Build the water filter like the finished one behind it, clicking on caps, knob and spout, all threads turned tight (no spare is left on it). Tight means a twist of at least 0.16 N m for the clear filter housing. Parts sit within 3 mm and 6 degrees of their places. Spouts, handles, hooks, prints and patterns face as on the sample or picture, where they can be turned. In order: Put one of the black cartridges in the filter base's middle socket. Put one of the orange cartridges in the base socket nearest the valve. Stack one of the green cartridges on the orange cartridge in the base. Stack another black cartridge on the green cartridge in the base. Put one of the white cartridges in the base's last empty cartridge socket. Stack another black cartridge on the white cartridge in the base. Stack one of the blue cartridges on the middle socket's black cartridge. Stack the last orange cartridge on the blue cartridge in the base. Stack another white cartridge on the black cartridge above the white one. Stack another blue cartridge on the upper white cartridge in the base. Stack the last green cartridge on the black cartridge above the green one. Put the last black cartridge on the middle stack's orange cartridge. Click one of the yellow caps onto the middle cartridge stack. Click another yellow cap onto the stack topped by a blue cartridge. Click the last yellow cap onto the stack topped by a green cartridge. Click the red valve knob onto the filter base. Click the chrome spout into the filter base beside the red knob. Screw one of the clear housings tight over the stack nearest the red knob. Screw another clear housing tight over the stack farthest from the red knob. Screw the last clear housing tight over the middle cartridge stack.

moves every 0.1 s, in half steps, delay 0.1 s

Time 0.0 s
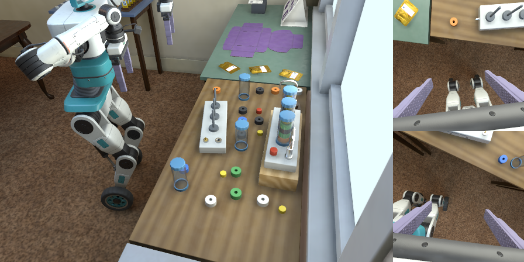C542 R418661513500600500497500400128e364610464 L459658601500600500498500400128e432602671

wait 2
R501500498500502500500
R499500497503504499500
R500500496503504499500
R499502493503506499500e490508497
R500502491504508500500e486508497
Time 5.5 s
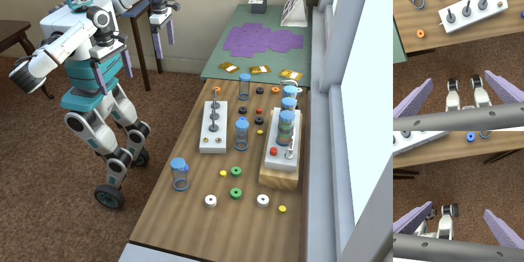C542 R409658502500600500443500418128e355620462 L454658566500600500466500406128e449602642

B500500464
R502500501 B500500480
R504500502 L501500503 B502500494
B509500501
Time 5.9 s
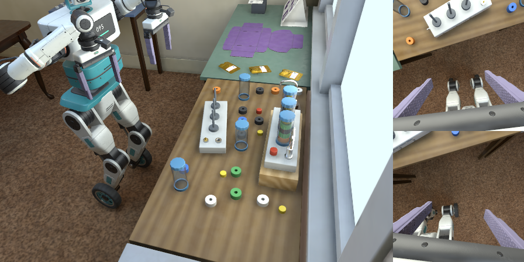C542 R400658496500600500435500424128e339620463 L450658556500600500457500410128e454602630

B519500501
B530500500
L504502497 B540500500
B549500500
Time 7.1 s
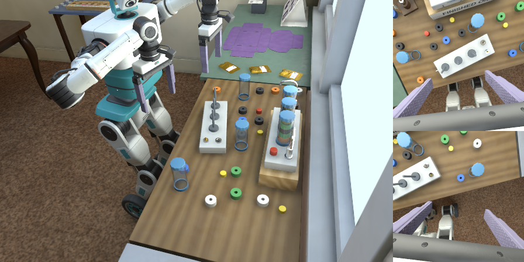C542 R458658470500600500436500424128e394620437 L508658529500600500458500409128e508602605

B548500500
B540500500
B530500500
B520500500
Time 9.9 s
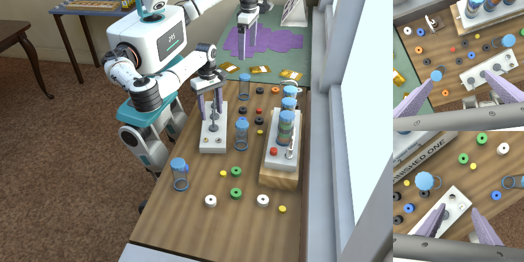C542 R503693489504600492412500453064e454625432 L544657551500600500455500411128e542607623

R561570547496520498500
R567570541497520496500
R573568533496520495500
R576568527495520497500e556528560
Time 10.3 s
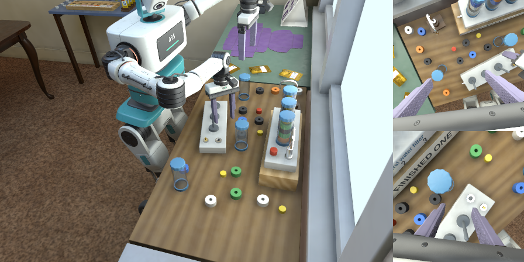C542 R517709500504599488406499467064e471632444 L544658551500600500455500411128e542607624

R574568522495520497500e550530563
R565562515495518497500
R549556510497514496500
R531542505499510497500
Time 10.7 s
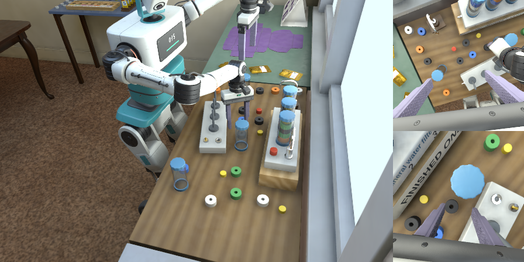C542 R532723505502599483402499481064e482639458 L544658551500600500455500411128e542607624

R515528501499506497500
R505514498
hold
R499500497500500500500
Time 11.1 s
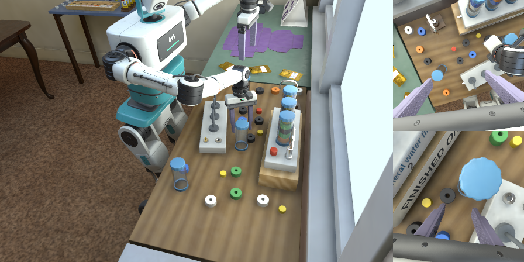C542 R535728505503598483401500485064e484643462 L544658551500600500455500411128e542607624

hold
R500498500 L502500501
R500488500 L503498506
R500474500 L505498516
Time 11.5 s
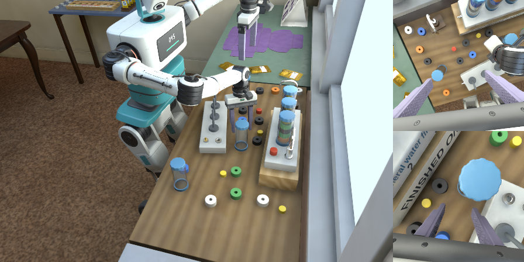C542 R534728505503598483401500485064e484643462 L544658551500600500455500411128e542607624

R500452500 L509496530
R502430501 L513496543
R502410501 L513496548
R501398498500502500500 L512500545e487506541
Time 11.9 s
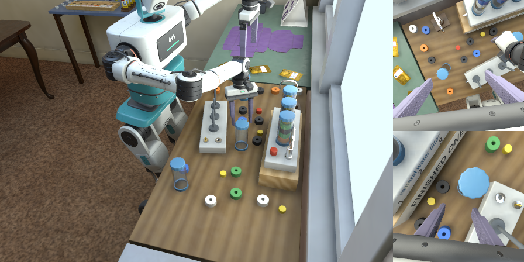C542 R535716505503598483401500485064e484638461 L547657559500600500455500411128e541609630

R505392496500510500500 L510504533
R508392493499518502500 L506506519
R515394490499524502500 L502504508
R518396487500530500500
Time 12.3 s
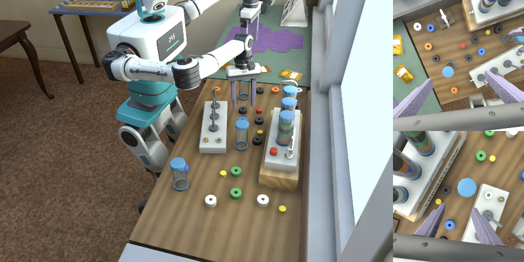C542 R536692504501598483400500494064e483626461 L548658565500600500455500411128e539611637

R523398483500532500500 L500500500
R528406478499532502500e502438535
R534440475500532500500e504452534
R538480473500532500500
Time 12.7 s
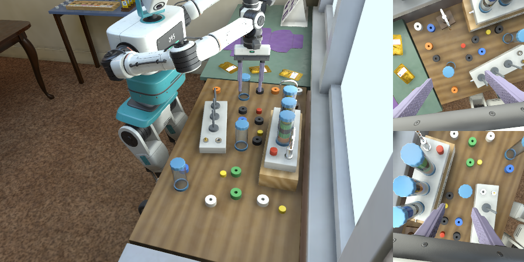C542 R542671500497598483402500518064e483614466 L548658565500600500455500411128e539611637

R525540479500526500500
R509588491498520499500
R501610498
R500610500
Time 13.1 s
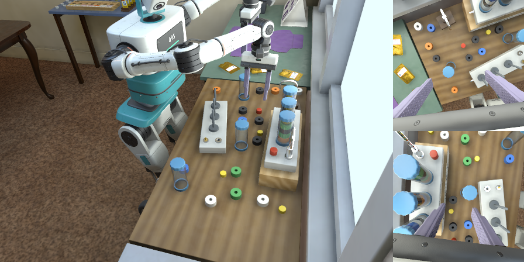C542 R546682497493598483407500536064e485617469 L548658565500600500455500411128e539610637

R500608500
R500608500
R500608500
R500606500
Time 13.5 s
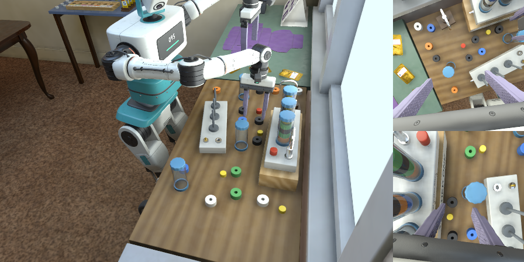C542 R546706497493598483407500536064e487629468 L548658565500600500455500411128e539610637

R500594500
R500578500
R500554500
R500532500
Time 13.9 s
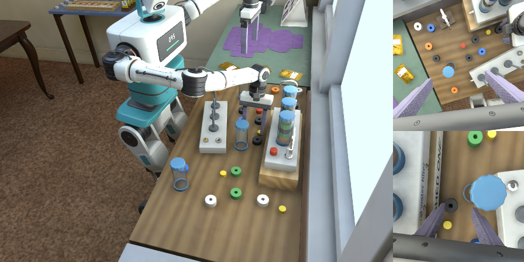C542 R546725497493598483407500536064e488640469 L548658565500600500455500411128e539610637

R500514500
R500504500500502500500
hold
hold
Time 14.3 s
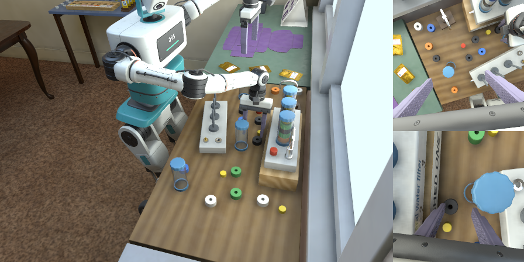C542 R546728497493598483407500537064e488642470 L548658565500600500455500411128e539610637

R502488501
R502474501
R500452500
R498432499500500500488
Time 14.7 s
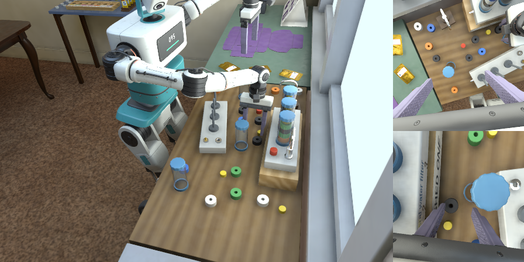C542 R546724497493598483407500537064e488641470 L548658565500600500455500411128e539610637

R500412500
R500400500
R500394500
R500398500502498501500
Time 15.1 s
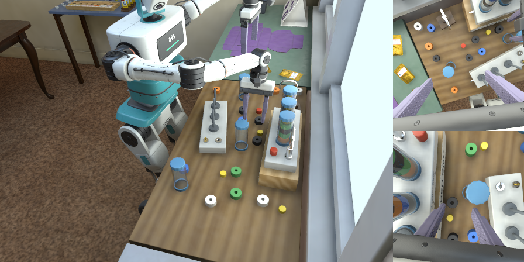C542 R546704497494598483407500537056e487631467 L548658565500600500455500411128e539610637

R500414500502490501500
R501436498502482501500
R503460499503474499500
R503476499503468499500
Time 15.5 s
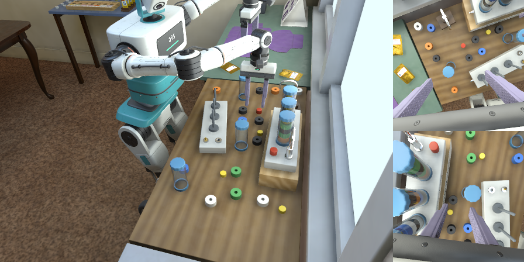C542 R546687497496599485404500527052e486622467 L548658565500600500455500411128e539610637

R501482498503464499500
R503484499503464499500
R503482499504464500500
R503482499504464500500
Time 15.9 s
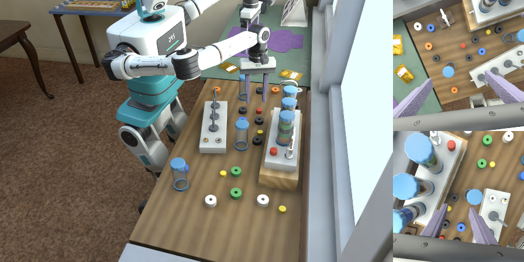C542 R546683496500599486400500500052e484620464 L548658565500600500455500411128e539610637

R504484497504464500500
R506486497504464500500
R509494496504466502500
R510502494504466502500
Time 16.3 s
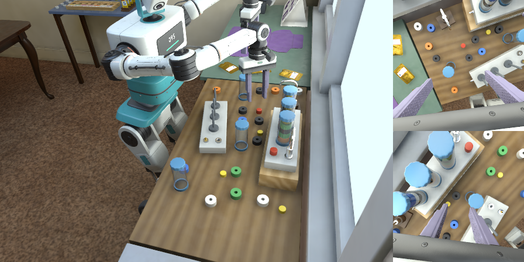C542 R547680496503599490404500473052e482619462 L548658565500600500455500411128e539610637

R510510494504464502500
R507514495504464502500
R505516498504464502500
R504518500504464502500
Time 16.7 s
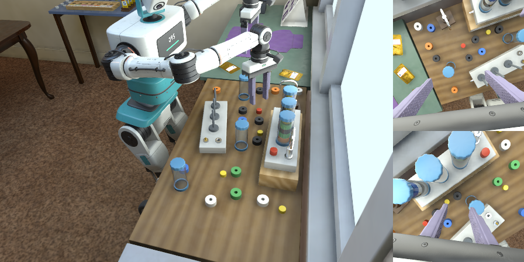C542 R549682495504600494415500448052e482621461 L548658565500600500455500411128e539610637

R503518499504464502500
R504518497504464502500
R501518498504466502500
R501518498501466503500
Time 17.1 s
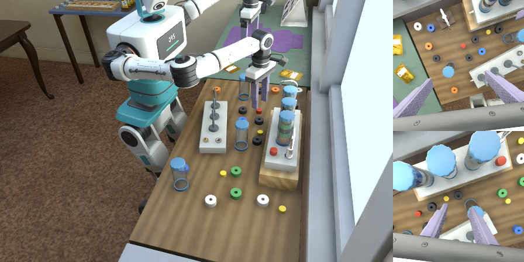C542 R550686494503600498432500426052e482624460 L548658565500600500455500411128e539610637

R503518499501464503500
R502520501503464504500
R500528500503468504500
R501540498501472503500
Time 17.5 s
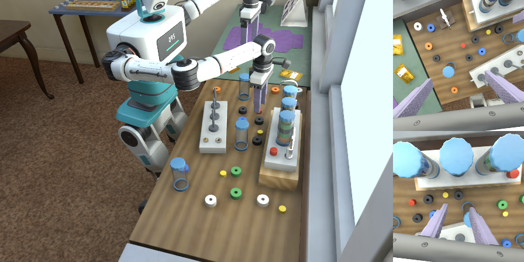C542 R550690494501600500454500411052e483626460 L548658565500600500455500411128e539610637

R501568498500484500500
R502594501
R500606500500500500500
R500604500
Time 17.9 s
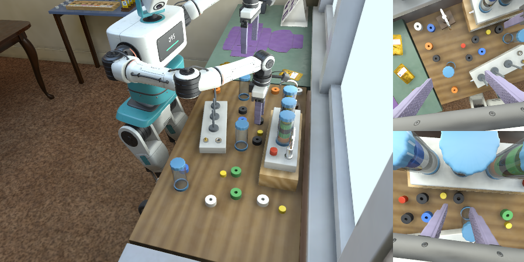C542 R551707494500600500463500407052e483634460 L548658565500600500455500411128e539610637

R500592500
R500576500
R501554498
R500532500
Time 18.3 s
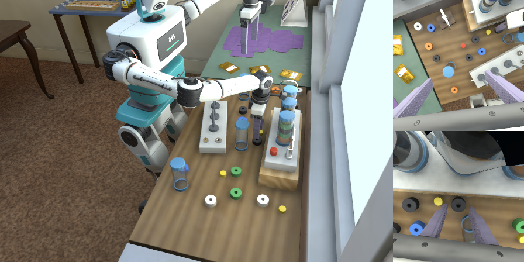C542 R551726494500600500463500407052e484644462 L548658565500600500455500411128e539610637

R500514500
hold
hold
R500504500
R500510500
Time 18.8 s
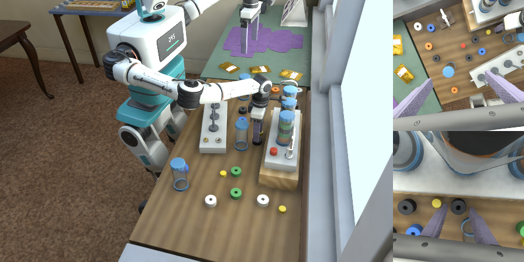C542 R551729494500600500463500407052e484647462 L548658565500600500455500411128e539610637

R499520502
R499528502
R499528502
R500524500500500500460
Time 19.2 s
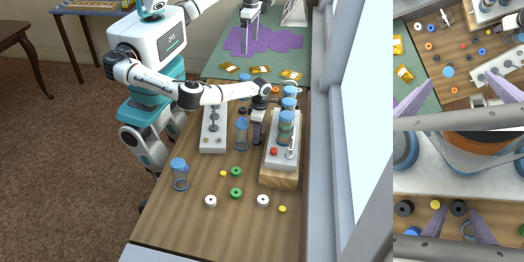C542 R550733494500600500463500407052e484649463 L548658565500600500455500411128e539610637

R501518498500500500460
R501510498500500500460
hold
R500502500500500500490
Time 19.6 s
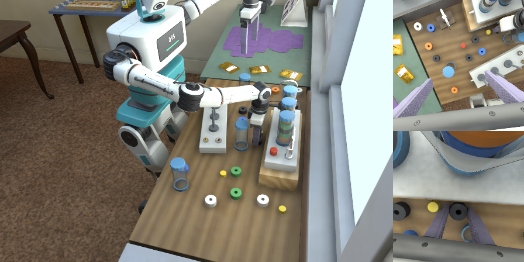C542 R551737494500600500463500407041e484651464 L548658565500600500455500411128e539610637

R500502500500500500490
R500502500500500500490
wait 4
R500490500 L507510504
R499474502 L514522508500498500500
R498450512 L525542513500494500500
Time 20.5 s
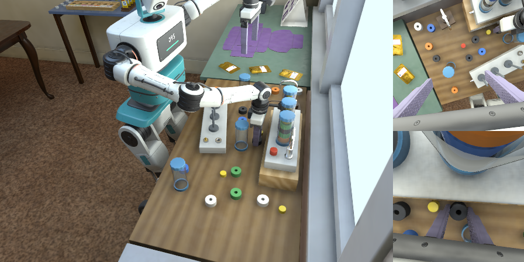C542 R550736494500600500464500407040e484651464 L549658565500600500455500411128e539611637

R491430525 L535560519500492500460
R486416538 L547578527500492500460
R482408550 L552588530500490500460
R479406557e508444507 L554590531500490500500
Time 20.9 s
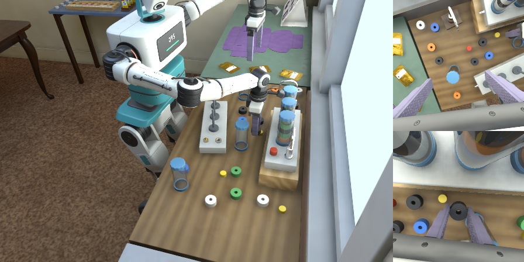C542 R549722499501600500463500407040e484643462 L556671569500600500459500409128e539618641

R474410561 L555590529499490497460e495532522
R460420562 L555590529499490497470e496528516
R444430561 L554590531501490498500e498530512
R427450556 L554592531501490498500e500528504
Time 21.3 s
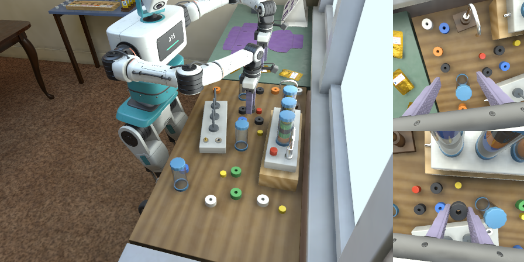C542 R542702512501600500463500407040e485632463 L568691576499600500467500406088e538625645

R412466553 L555592529499490497500
R403484545 L555590529498490499500
R400494542 L553588528500490500500
R408504537 L548582526501490498500
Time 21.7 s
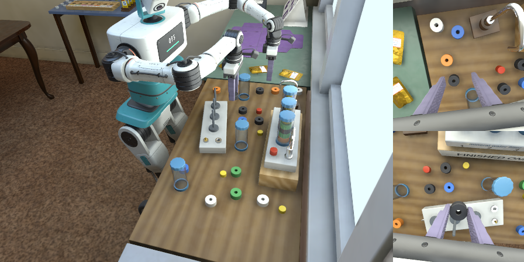C542 R524694524501600500463500407040e483627460 L580712583499600500474500403064e539632645

R421506528 L539570521499492497500
R447508519 L525548513
R468510512 L512530507501498498500
R486508506 L506514501501498498500
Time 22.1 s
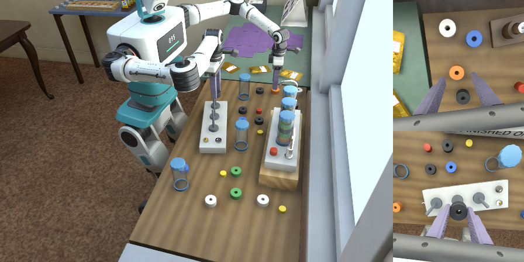C542 R507695530501600500463500407040e482627459 L588727588499600500479500402064e541638642

hold
hold
hold
R502506501 L500502500
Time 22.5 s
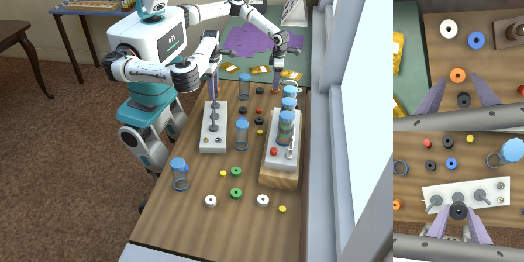C542 R505696531500600500463500407040e482627459 L589729588500600500480500402064e541639641

R501516503 L502506501
R501530503 L502508501
R499544502 L502510501
R500562500 L500514500
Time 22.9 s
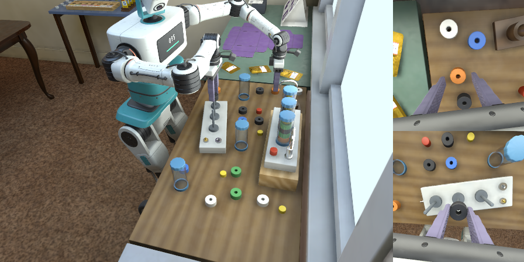C542 R506701531500600500463500407040e482629459 L589730588500600500480500402064e541639641

R500574500 L500518500
R500572500 L500518500
R500566500 L500518500
R500552500 L500516500
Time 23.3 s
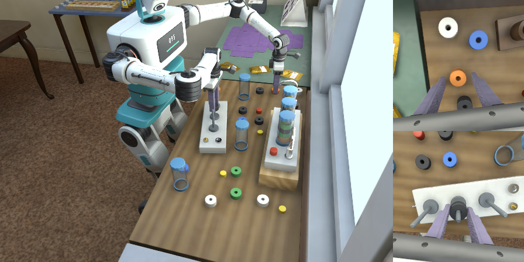C542 R506716531500600500463500407040e483637460 L589734588500600500480500402064e541641640

R500538500500500500518 L500514500500500500460
R500522500 L500512500500500500460
R500510500 L502508501500500500460
R500504500
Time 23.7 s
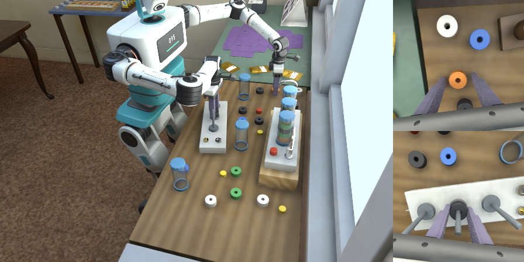C542 R505724531500600500463500407040e483642460 L589737588500600500480500402055e542642639

L500500500500500500460
L500500500500500500490
L500500500500500500490
L500500500500500500490
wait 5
R500488500 L500488500
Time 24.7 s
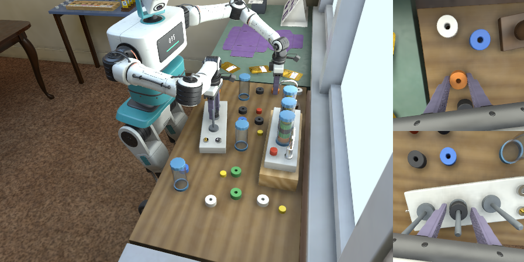C542 R505724531500600500463500407058e483642460 L590737588500600500480500402041e542642639

R500474500 L496476498
R500452500500502500500e501466498 L484460487
R499432497500504500506 L470448472
R500414491500506500500e498476495 L452442454e499472502
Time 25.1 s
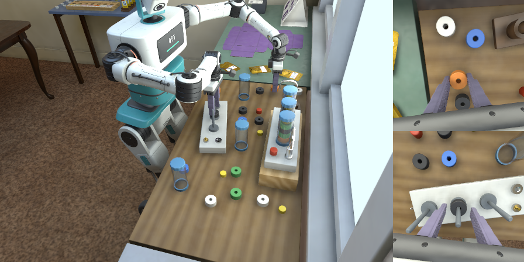C542 R506716531500600500462500407058e483638460 L587730587500600500480500402041e541640641

R502406479500508500500e485450478 L436446443e502472496
R505416453502508501500 L428452436e506478489
R508434430500508500500 L426456435499500502500
R513460409499508502500 L428454432
